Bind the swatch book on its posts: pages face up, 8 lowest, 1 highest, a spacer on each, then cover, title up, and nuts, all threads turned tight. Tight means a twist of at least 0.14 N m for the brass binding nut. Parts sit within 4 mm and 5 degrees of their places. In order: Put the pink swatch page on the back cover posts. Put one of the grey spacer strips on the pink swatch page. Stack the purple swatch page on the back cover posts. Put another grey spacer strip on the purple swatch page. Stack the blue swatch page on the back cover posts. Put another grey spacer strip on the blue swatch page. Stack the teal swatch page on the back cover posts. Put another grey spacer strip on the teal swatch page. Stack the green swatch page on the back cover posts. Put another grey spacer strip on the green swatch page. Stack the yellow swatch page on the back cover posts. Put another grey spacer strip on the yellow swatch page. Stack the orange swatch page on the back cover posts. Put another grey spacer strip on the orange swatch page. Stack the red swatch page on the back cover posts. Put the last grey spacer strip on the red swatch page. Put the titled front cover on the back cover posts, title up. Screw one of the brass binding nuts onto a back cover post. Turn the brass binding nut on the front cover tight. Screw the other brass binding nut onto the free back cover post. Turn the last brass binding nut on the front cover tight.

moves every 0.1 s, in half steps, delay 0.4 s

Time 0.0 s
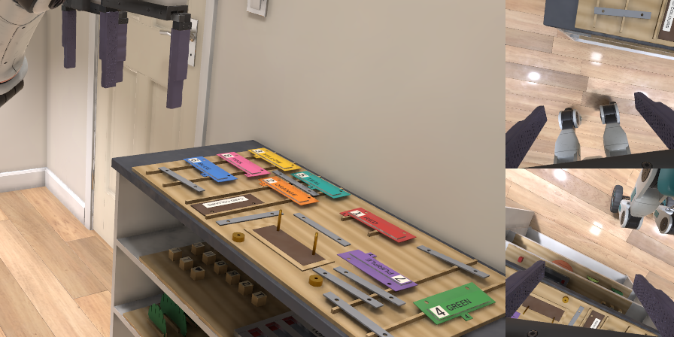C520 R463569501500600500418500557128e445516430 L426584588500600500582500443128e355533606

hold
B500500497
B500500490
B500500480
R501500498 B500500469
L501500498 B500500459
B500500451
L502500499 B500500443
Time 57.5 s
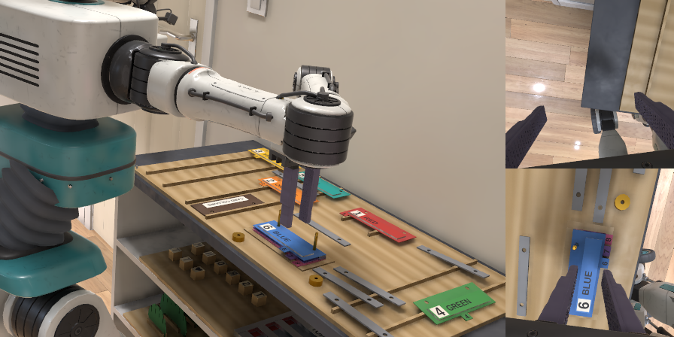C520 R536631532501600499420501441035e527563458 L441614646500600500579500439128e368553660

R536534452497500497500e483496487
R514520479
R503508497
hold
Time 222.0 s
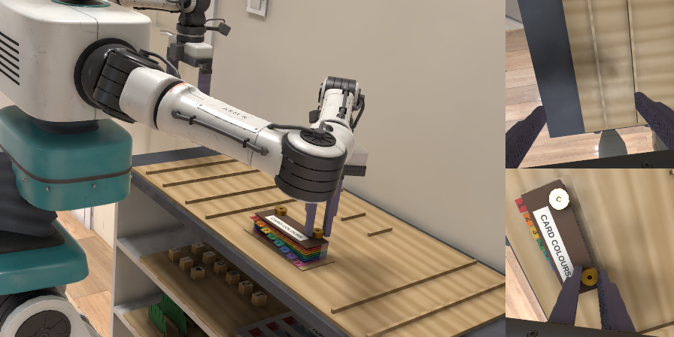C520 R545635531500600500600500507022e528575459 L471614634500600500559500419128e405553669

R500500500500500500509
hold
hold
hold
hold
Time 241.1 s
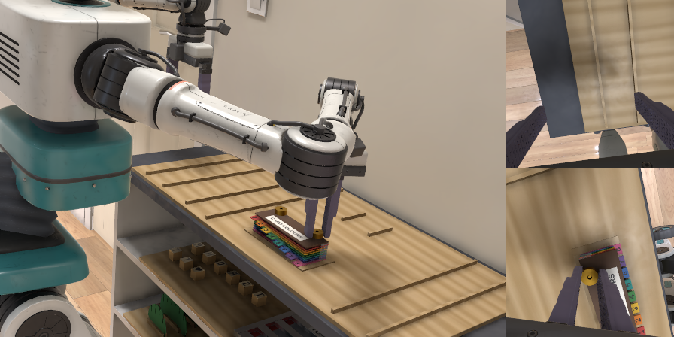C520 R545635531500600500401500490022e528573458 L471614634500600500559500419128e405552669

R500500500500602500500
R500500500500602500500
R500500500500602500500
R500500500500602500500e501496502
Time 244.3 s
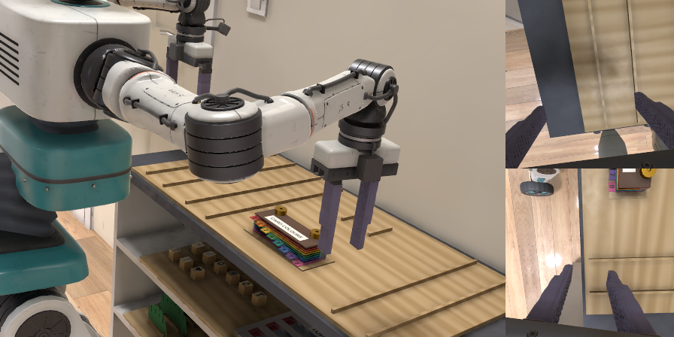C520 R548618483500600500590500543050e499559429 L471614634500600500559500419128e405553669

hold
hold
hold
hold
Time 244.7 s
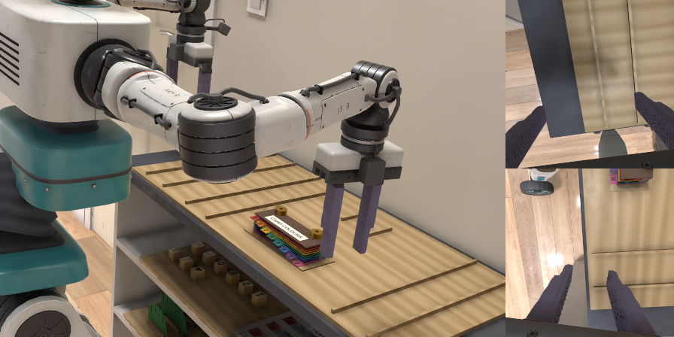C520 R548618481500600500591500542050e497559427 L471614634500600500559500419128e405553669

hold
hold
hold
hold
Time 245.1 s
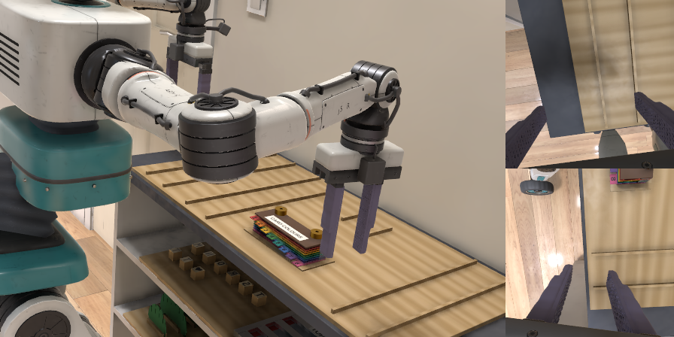C520 R548618481500600500591500542050e497559428 L471614634500600500559500419128e405553669

hold
hold
hold
hold
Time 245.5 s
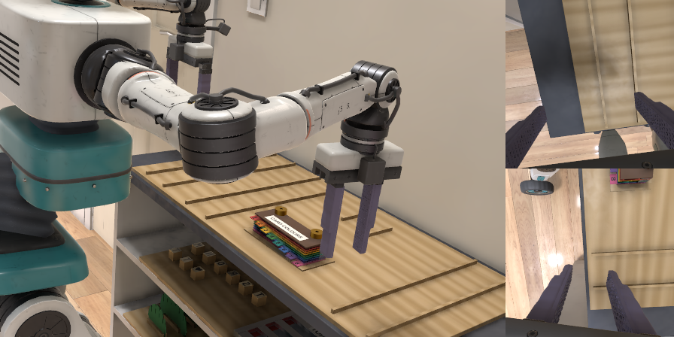C520 R548618481500600500591500542050e497559428 L471614634500600500559500419128e405553669

done
